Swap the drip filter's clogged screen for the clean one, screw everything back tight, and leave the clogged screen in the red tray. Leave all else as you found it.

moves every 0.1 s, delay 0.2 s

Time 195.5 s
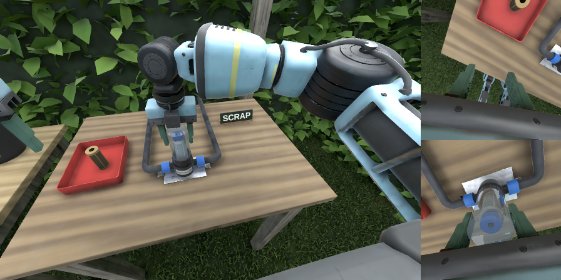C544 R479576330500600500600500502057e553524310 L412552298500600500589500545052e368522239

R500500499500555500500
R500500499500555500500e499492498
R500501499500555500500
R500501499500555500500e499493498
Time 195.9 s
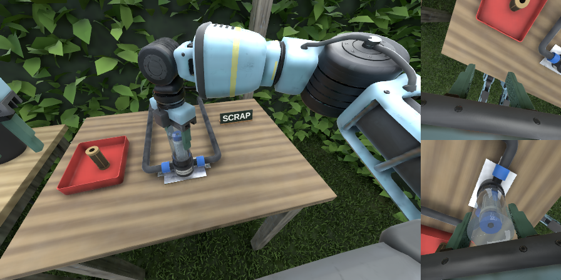C544 R479577330500600500568500427057e553522309 L412553299500600500589500545052e368522240

R501501499500555500500
R501501499500555499500e500492497
R501501499500555499500
R501501499500555499500e498490496
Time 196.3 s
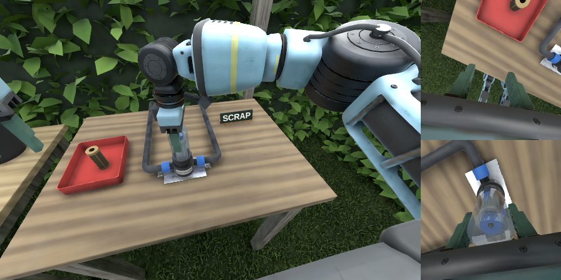C544 R479577330500600500492500400057e552519308 L412552299500600500589500545052e368522240

R501501499500555499500
R501501499500555499500e497490496
R501501499500555499500
R501501499500555499500e496489495
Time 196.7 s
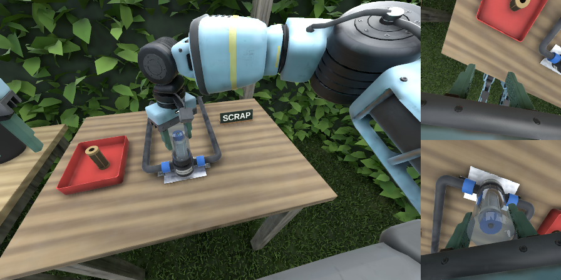C544 R479577331499600500415499448057e552514307 L412552298500600500589500545052e368522240

R501501499500556499500
R501501499500555499500
R501501499500555499500e495489494
R501501499500555499500
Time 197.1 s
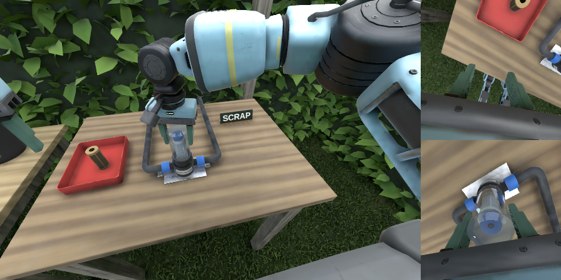C544 R479577331499600500402499518057e551511305 L412552299500600500589500545052e368522240

R501501499500555499500
R501501499500555499500e495489493
R501501499500555499500e492486491
R502502499500552499500
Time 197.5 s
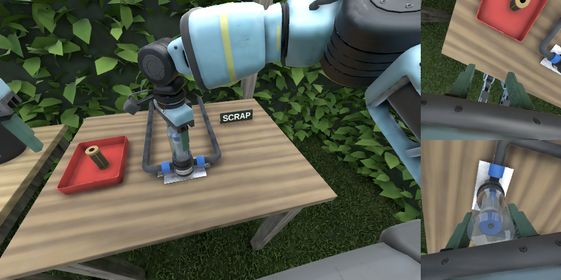C544 R479577330499600500447500585057e549506303 L412552298500600500589500545052e368522240

R502501499500532499500
R501501499500511499500
hold
hold
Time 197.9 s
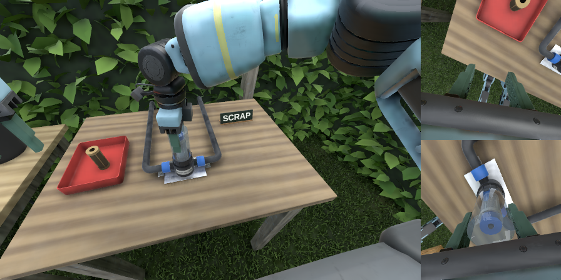C544 R479577330499600500504500600057e547502300 L412552299500600500589500545052e368522240

R502501499500499499514
hold
hold
R500500501
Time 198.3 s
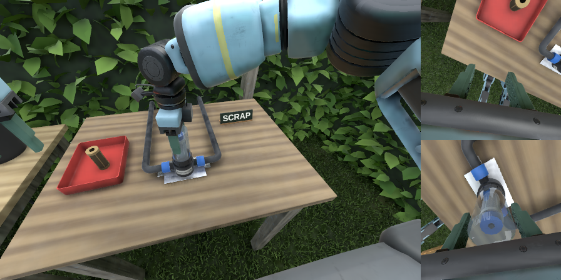C544 R479577330500600500505500600071e547502300 L412552299500600500589500545052e368522240

R499500501500496500500
R499500500500477500500e501503502
R500500500499456500500
R501500500499447500500
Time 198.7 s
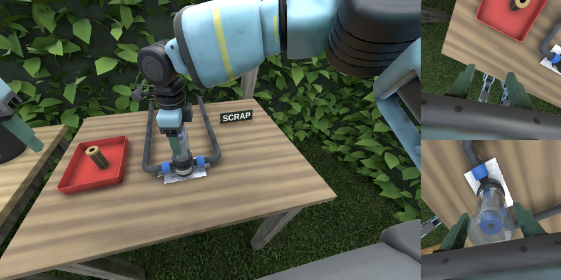C544 R479577330500600500498500600071e547502300 L412552299500600500589500545052e368522240

R500500501500446500500e507512507
R499500500500445500500e503509505
R500500499500445500500
R500500500500445500500e505510505
